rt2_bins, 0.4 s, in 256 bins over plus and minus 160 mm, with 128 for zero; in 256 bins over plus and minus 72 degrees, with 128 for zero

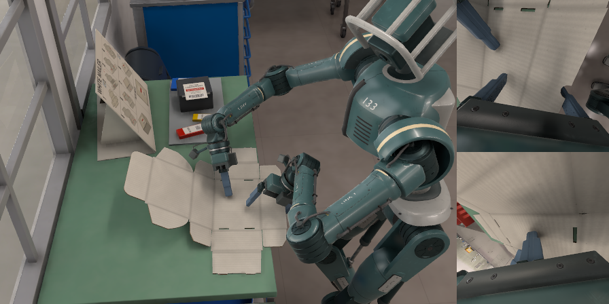R 481 -26 867, -15 60 -78, -12 -80 -59, 0. L 374 34 852, 50 -13 -85, -86 0 -51, 101. Base. Camera 500 1214 2044, -1 -77 -64, -100 5 -3

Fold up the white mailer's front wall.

0 128 128 128 128 128 128 255 129 135 132 127 129 124 28 128 128 128
